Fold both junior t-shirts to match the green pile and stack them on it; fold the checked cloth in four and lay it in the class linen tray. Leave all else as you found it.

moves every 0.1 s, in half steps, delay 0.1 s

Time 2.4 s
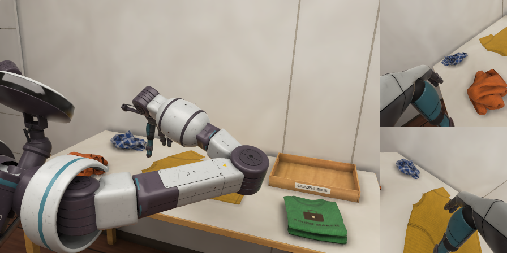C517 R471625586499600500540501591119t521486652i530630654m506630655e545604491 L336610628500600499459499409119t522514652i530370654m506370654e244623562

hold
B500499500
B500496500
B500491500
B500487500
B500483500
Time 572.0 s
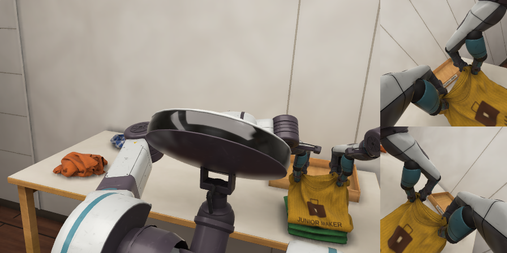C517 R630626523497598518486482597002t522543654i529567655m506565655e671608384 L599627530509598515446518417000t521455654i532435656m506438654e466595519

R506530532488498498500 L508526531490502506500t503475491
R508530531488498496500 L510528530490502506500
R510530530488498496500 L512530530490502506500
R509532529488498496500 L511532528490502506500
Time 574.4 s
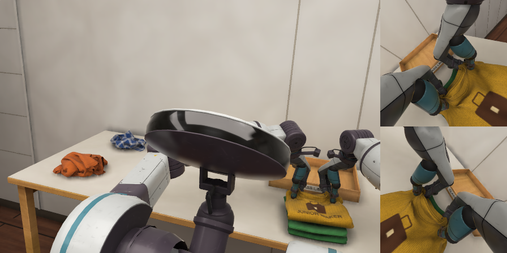C517 R635654542505597477479524595002t522542654i529566655m506564655e657610420 L605653548486597481440477423000t521455654i532436655m506439654e484607517

R503500503497500499500 L501506508
R504496505 L501502508499498503500
R501498504500500500500
R501500502
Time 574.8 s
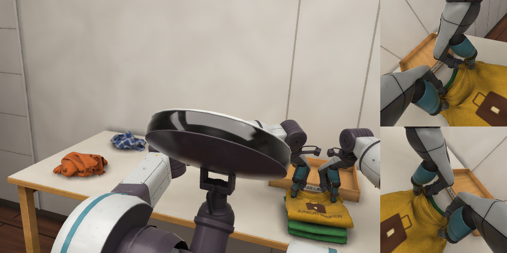C517 R636653542505597476479525595002t522542654i529566655m506564655e656609421 L605653549485597480441475423000t521455654i532436655m506439654e485606517

hold
hold
R502500506 L500502504502500499500t503475491
R504498509503500501500t501516495i501493497m500498498 L501500508t502484494i497508496m500500498
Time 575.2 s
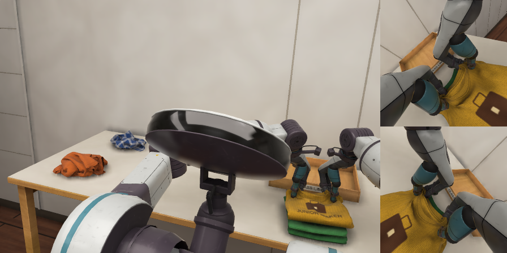C517 R636653542505597476479525595002t522542654i529566655m506564655e656609421 L605653549485597480441475423000t521455654i532436655m506439654e485606517

R503496512t499502498i501506499m500510499 L501496513504502499500t501500498i498491500m500487500
R504496516504500500500t499492500i501515500m500514500 L502494516505502496500t501511499i499484499m500484500
R505496517507500501500t499489500i500516500m500516500 L503494518507500495500t501514500i499481500m500484500
R506496519507500501500t499488500i500514500m500513500e499496503 L503496518507500495500t501514501i499485499m500487501e494494500
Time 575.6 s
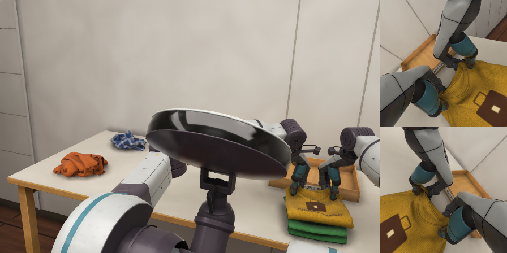C517 R636652545505597478479523595010t522542653i530572654m506573654e655609422 L605652552486597482440477423008t521457652i530428655m506428654e485606517

R505498517507502501500t499494500i500506500m500507500 L505496517507500495500t500505501i499494500m500493501
R505498517509502501500t500499500i500501500m500502500 L503496518506498493500i500501499
R505500517510502503500i500498500 L503498518508496493500t500498500
R505498517510502503500t500502500m500499500 L503500518509498494500i500502500
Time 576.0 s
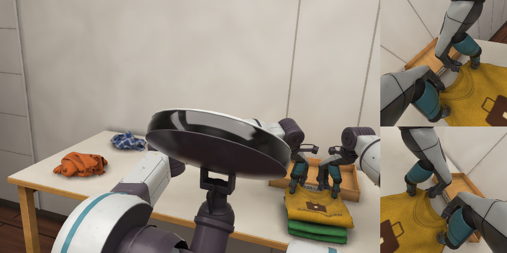C517 R637651549503599483480517596033t521531653i530585655m506584654e655609422 L606651556490599487440483422032t521469654i530415655m506417654e484606517

R505498517512502502500 L505500517509498494500
R506500519512502502500 L504498520509498494500
R505500517509502501500 L503498518508498493500
R505498517509502501500 L502498516509498494500
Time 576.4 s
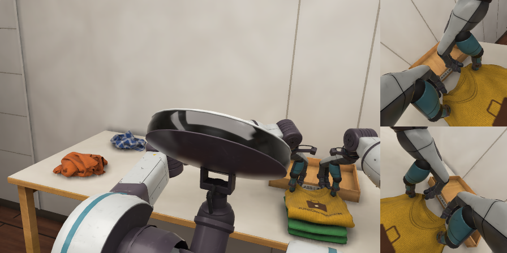C517 R638651553501600491481509598031t521532653i530583654m506583654e655611422 L607651560494600493441491420030t522468653i530417655m506417655e483606517

R503496514509502501500t500501500 L503498512507498495500
R504496509 L502496510
R502494506504500500500 L500494506503500497500
R500490504504500500500 L502490506
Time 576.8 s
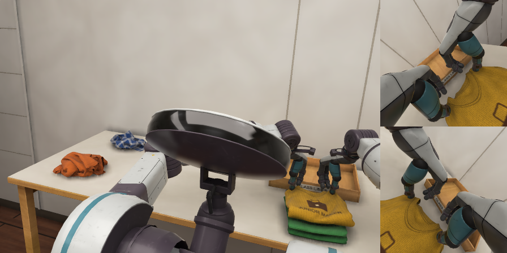C517 R639650557501600496482504598030t521532653i530583654m506583654e655612422 L608650564498600497442496419030t522468653i530417655m506417655e481607517

R501486504503502501500 L501486504502498499500
R501482504503502501500 L501482502502498499500e497484499
R501478502 L499478503
R501474502 L500474504502500499500
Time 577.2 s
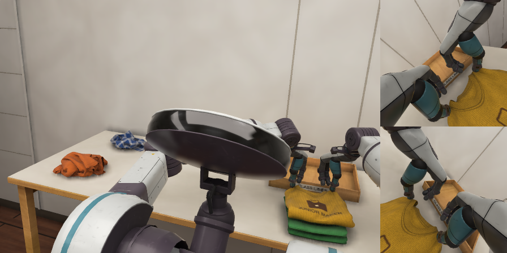C517 R639647558500600498483501599030t521533653i530583654m506583654e655611422 L608648564499600499442499418030t522467653i530417655m506417655e481605517

R499472503502500499500 L501472502
R501472502 L501472502502500499500
R502472499e500480500 L501472502
R500472500501502502500 L500472500500498500500
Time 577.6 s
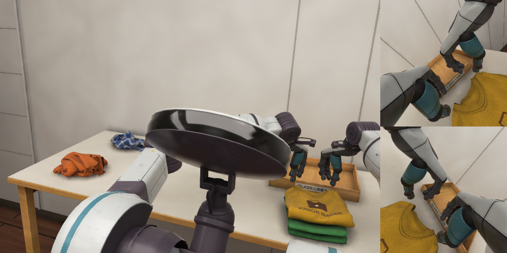C517 R639641558500600500483500599030t522533653i530583654m506583654e655609422 L608642565499600500442500418030t522467653i530417655m506417655e481602517

R500476500 L500476500
R500486500500500500500 L500484500
hold
hold
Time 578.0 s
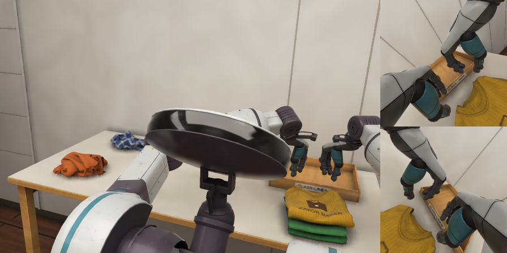C517 R639636558500600500484500599030t522533653i530583654m506583654e655606422 L608636565500600500443500418030t522467653i530417655m506417655e482600517

hold
hold
R499486492t500498500i500502500m500502500 L490488496500504500500t500501500i500498500m500499500
R498470484500502500500t500495500i500505500m500505500 L475476493500506500500t500505500i500495500m500495500
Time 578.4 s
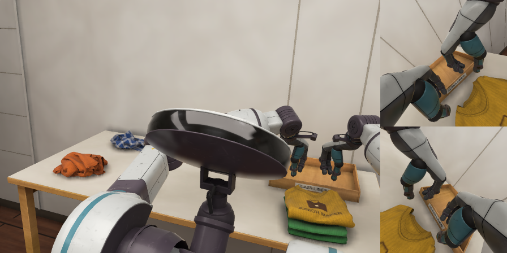C517 R639636558500600500484500599030t522533653i530583654m506583654e655606423 L608636565499600500443500418030t522467653i530417655m506417655e482600517

R495452472500504500500 L459462490499508498500e455484507
R490444463500506500500 L449454486499512498500e440480507
R488446460500506500500 L442450485500514500500
R487450458500504500500 L440456485500514500500
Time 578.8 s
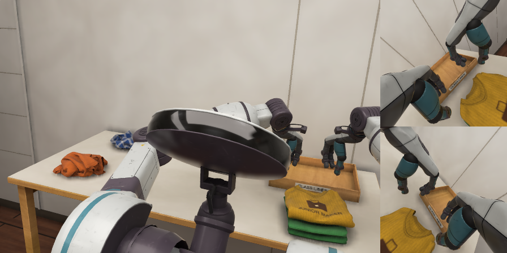C517 R638626552500600500487500599039t521528653i530588655m506588654e657602418 L599628563500600501437501423040t521472653i530412655m506412655e473597518

R487460458500504500500 L440464485498514501500
R485470457498506501500e516480465 L439468483498514501500
R480476456 L437470482498514501500e435492500
R479476454498504501500 L434472481498514501500e435492498
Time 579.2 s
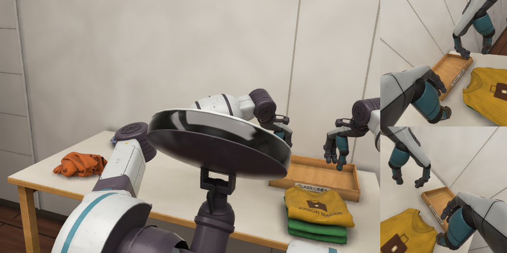C517 R635618542500600500491500600040t521528653i530588655m506588654e661598411 L586620559501600501429501430040t521472653i530412655m506412655e459595519

R479478453500506500500 L434472481498514501500e438496497
R477480449500506500500 L433476479498514501500e438498495
R477484447498504501500 L431478478498516501500
R475488448498504501500 L429482479498516501500
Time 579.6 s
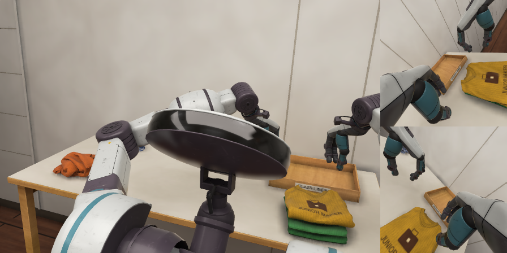C517 R630613531501600501495499600040t521528653i530588655m506588654e665596403 L571614554501600501422501438040t521472653i530412655m506412655e445594518

R474490446498504501500 L429486479498514501500
R477492447498504501500 L432488480498514501500
R482496455498504501500 L445490481498512501500
R485498469 L460496486498508501500
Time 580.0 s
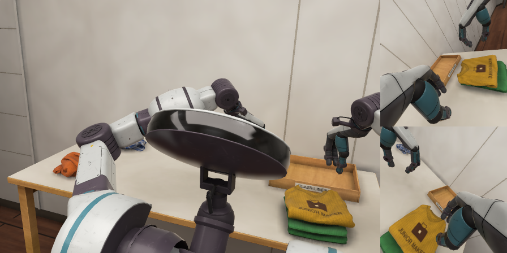C517 R625611520501600501498499600040t521528653i530588655m506588654e668596395 L556611550501600501416502446040t521472653i530412655m506412655e430596516

R493500483 L481500495
L496502500
R501502502 Le502490499
L500500500
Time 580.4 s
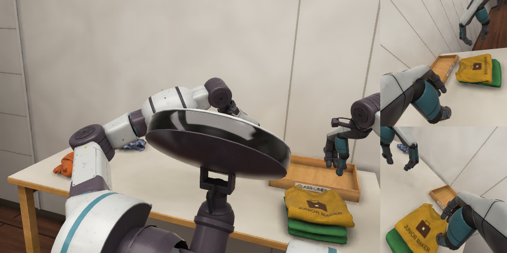C517 R623611517500600500498500600040t521528653i530588655m506588654e669596392 L553611548501600501414501449040t521472653i530412655m506412655e425597515

hold
hold
hold
B500501500
B501502500
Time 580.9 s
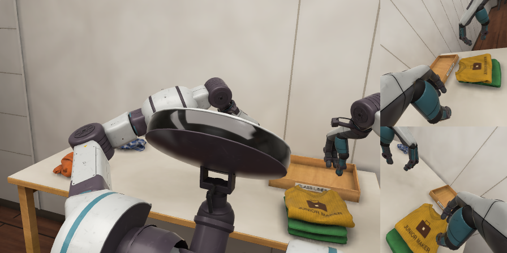C517 R623611517500600500498500600040t521528653i530588655m506588654e668596392 L553611548501600501414501449040t521472653i530412655m506412655e425596514

B501504500
B502507500
B503510500
B503512500
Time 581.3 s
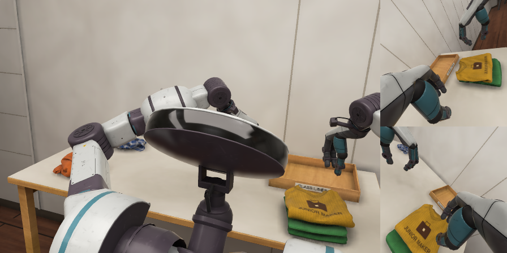C517 R622611518500600500498500600040t521528653i530588655m506588654e667596393 L552611549501600501414501449040t521472653i530412655m506412655e423596515

B503514500
B504516500
B505518500
B505521500
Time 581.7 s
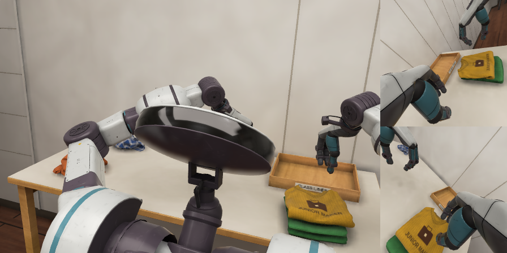C517 R617611521500600500498500600040t521528653i530588655m506588654e662596397 L547611553501600501414501449040t521472653i530412655m506412655e418596519

B506523500
B506524500
B507526500
B507528500
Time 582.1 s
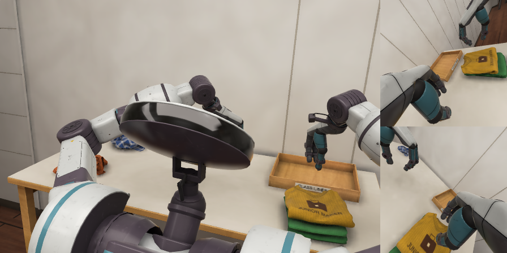C517 R609611528500600500498500600040t521528653i530588655m506588654e654596403 L539611559501600501414501448040t521472653i530412655m506412655e411596525

B508530499
B508531500
B508533500
B509534500
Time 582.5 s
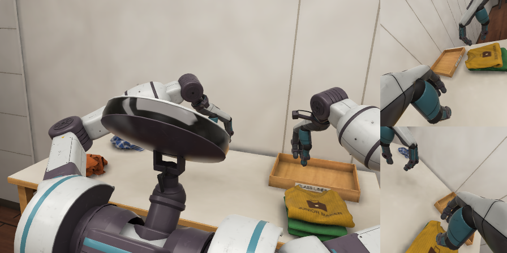C517 R599611536500600500498500600040t521528653i530588655m506588654e644596412 L529611567501600501414501449040t521472653i530412655m506412655e400596534

B509535499
B509536500
B509538500
B510539500
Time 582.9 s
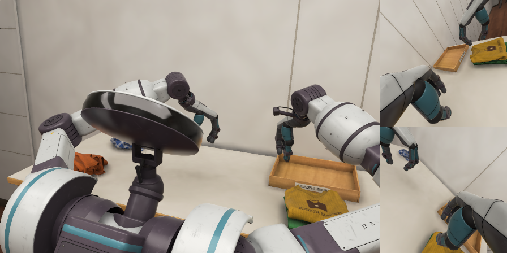C517 R587611546500600500498500600040t521528653i530588655m506588654e632596421 L516611577501600501414501449040t521472653i530412655m506412655e388596544

B510539500
B510539500
B510539500
B511540499
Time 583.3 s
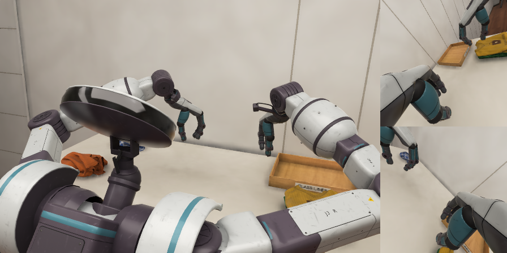C517 R573611557500600500498500600040t521528653i530588655m506588654e618596432 L502611588501600501414501449040t521472653i530412655m506412655e374596555

B511540500
B510541500
B510540500
B510540499
